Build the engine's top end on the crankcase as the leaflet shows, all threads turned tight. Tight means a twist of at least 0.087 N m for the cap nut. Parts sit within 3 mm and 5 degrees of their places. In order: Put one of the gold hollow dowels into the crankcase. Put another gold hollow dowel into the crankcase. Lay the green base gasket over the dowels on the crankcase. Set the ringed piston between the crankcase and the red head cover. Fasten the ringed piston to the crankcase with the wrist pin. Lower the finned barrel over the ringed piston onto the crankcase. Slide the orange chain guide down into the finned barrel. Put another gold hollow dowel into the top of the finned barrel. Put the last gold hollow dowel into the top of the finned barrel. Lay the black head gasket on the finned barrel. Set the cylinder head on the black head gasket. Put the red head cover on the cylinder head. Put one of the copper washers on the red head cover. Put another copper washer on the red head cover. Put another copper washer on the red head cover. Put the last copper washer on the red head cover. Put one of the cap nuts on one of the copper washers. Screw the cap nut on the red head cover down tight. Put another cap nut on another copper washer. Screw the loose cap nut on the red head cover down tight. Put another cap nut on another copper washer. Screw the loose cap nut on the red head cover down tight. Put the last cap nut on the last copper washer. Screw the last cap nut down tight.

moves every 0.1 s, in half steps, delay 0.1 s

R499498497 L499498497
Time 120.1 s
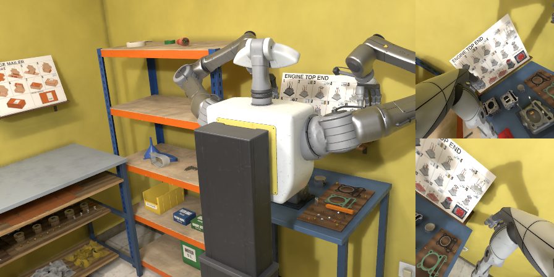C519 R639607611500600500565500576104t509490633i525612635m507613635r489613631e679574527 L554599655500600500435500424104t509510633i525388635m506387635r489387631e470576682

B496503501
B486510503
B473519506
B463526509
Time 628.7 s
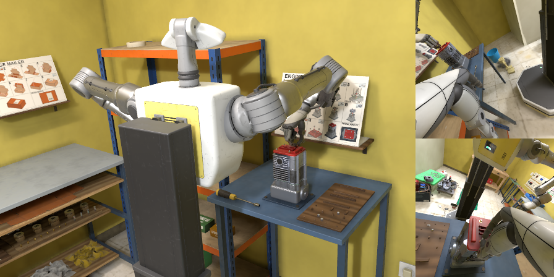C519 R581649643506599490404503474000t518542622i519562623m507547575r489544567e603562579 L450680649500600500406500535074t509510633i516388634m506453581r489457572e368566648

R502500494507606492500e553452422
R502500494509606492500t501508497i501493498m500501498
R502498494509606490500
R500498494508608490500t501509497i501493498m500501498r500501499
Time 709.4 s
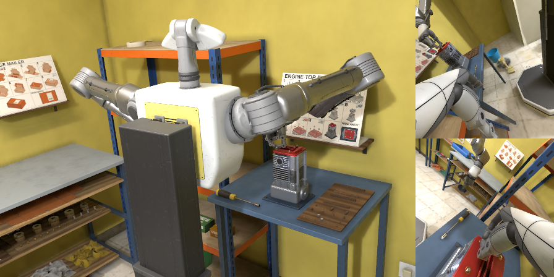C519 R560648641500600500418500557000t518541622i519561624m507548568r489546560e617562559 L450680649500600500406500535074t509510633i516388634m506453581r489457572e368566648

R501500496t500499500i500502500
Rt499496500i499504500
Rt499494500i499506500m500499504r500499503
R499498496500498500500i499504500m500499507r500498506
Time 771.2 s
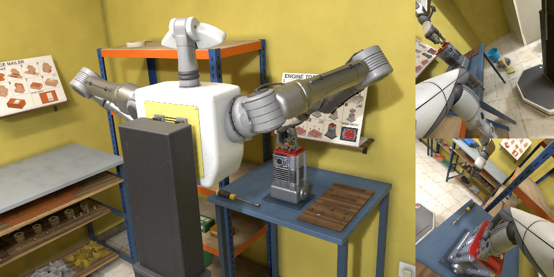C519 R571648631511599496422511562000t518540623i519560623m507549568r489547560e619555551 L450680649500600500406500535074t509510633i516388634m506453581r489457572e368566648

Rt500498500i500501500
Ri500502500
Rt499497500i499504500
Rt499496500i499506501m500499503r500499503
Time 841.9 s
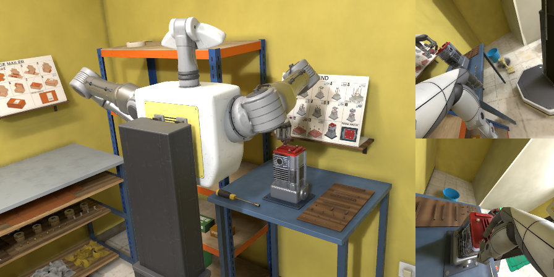C519 R569648652499600500542501409005t517535622i518567624m507547580r490543571e577564599 L450680649500600500406500535074t509510633i516388634m506453581r489457572e368566648

R502496494501396498500
R502496494501396498500e506434483
R501496496503396499500
R501498496502396501500
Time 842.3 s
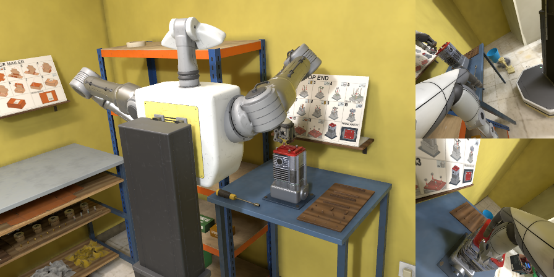C519 R570648652500600500594500467005t517535622i518567624m507547580r490543571e579550595 L450680649500600500406500535074t509510633i516388634m506453581r489457572e368566648

R501498496500398500500
R501498496500398500500
R501498496502398501500
R501498496502398501500
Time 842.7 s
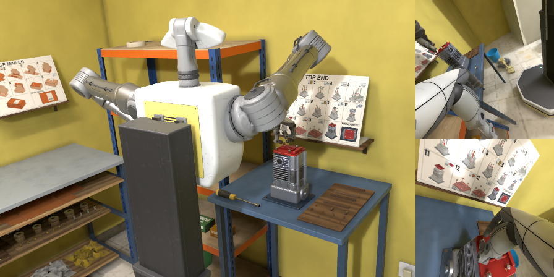C519 R570648652500600499590501544005t517535622i518567624m507547580r490543571e588541585 L450680649500600500406500535074t509510633i516388634m506453581r489457572e368566648

R501498496502410501500t501503500i501495499e550486451
R503498497501426503500t501504501i501494500
R503498497501452503500t501504500
R501498496501480503500t501505500i501495500
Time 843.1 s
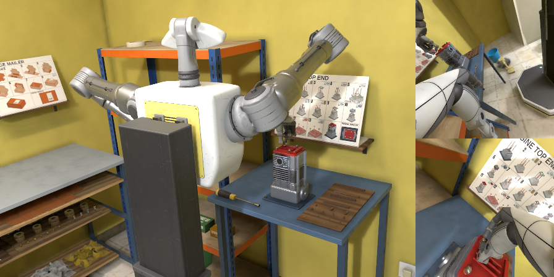C519 R570648652501600499547501589000t518538622i519563624m507547580r490543571e597539577 L451680649500600500406500535074t509510633i516388634m506453581r489457572e368566648

R499498496501512503500t501505500i500500499
R499498496501544503500t501505500
R499500497500570500500t500501500i500498499e459508543
R499500497500590500500t500504498i501493498m500500498r500501499
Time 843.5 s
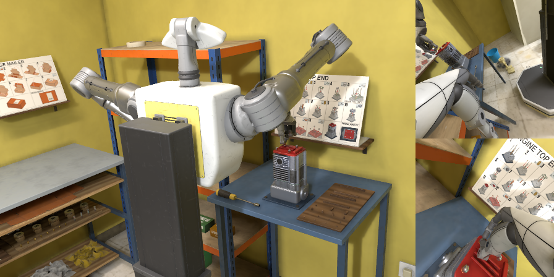C519 R570648651499600500561501579000t518542623i519563624m507547580r490543571e593540580 L450680649500600500406500535074t509510633i516388634m506453581r489457572e368566648

R498500499500602500500t500504498m500500497r500501497
R498502499498604499500m500500497r500500497
R499502497499604497500t501507497i501494497m500500497r500500497
R499500497501606498500t501508497i501494498m500500497r500500497
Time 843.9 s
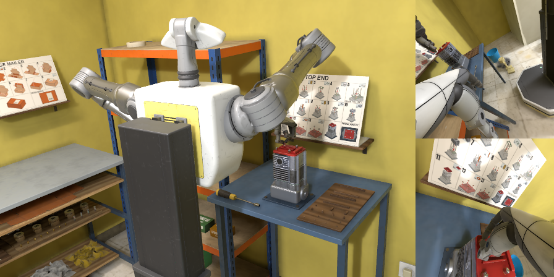C519 R570648652499600500599501517000t518541623i520560624m507547577r490544568e583546591 L450680649500600500406500535074t509510633i516388634m506453581r489457572e368566648

R498500499500604500500t501509496i501494497m500500497
R500502500500604500500t501510496i501493497m500500497r500501497
R501502498500604500500t501510495i501492496m500500497
R501502498500604500500t501511495i501491496m500500497r500501497
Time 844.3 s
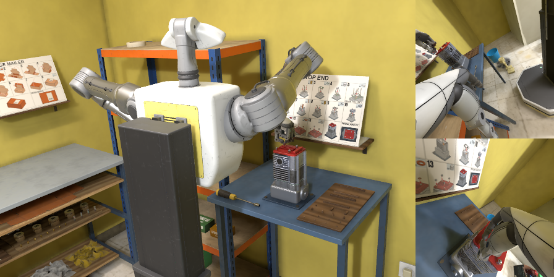C519 R569648652500600501581501442000t518541623i520560624m507547574r489544565e578558598 L450680649500600500406500535074t509510633i516388634m506453581r489457572e368566648

R503502499500604500500t501512495m500500497
R503502499500604500500t501513494i501490495m500501497r500501498
R503502499500606500500t502513495i502489495r500501498
R503502499500606500500t501513494m500501498
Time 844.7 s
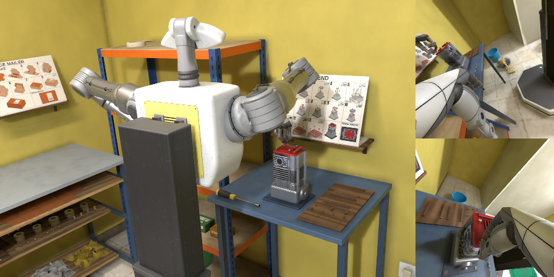C519 R569648652500600500517500401000t518541623i519560624m507548570r489545562e578572599 L450680649500600500406500535074t509510633i516388634m506453581r489457572e368566648

R503502497502604501500t501513494r499501498e530540487
R503502497502604501500t501513494
R505502497500604500500t502513494
R506502496499604502500t501513494
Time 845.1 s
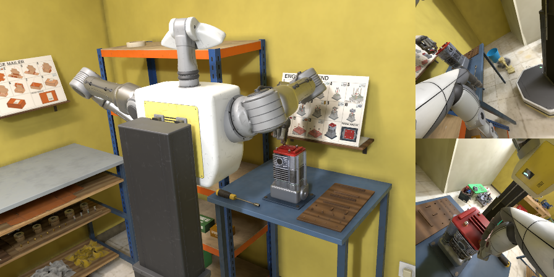C519 R569648653501600500442501419000t518541622i520560624m507548568r489547560e588578593 L450680649500600500406500535074t509510633i516388634m506453581r489457572e368566648

R506502496501604503500t501513494
R504502493502606501500t501513495
R504502493502606501500t501513495
R504502493501606503500
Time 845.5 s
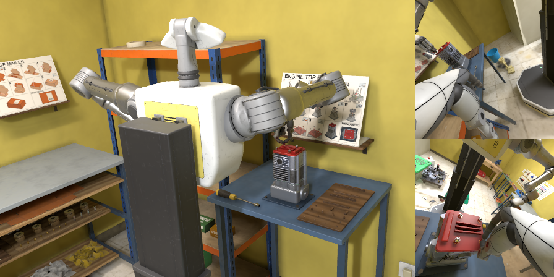C519 R570648653502600500401502483000t518541622i519560624m507548568r488547560e606576577 L450680649500600500406500535074t509510633i516388634m506453581r489457572e368566648

R504502493501604503500t502513494e559474422
R502502492501604503500t502513494e545460433
R502502492501594504500e526446454
R502500492501576504500t501512495i501489495e507442477
